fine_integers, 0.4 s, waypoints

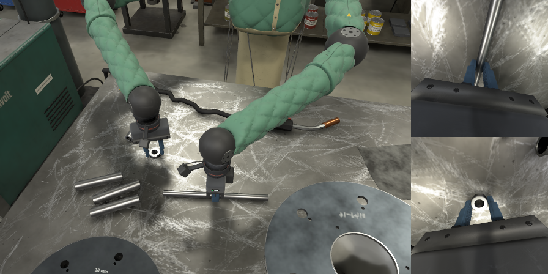R 909 -264 15, 0 0 -100, 43 -90 0, 35. L 1022 -41 15, 0 0 -100, -99 -17 0, 17. Camera 1495 46 773, -66 -16 -73, -22 97 -1
90863,-26390,1533,30643,6907,-11,3515,102184,-4074,1493,-23975,20289,-90,1716

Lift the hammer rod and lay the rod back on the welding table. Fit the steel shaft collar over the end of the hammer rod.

91047,-26339,4622,30762,7080,122,2522,102213,-4118,1957,-23970,20319,-114,46
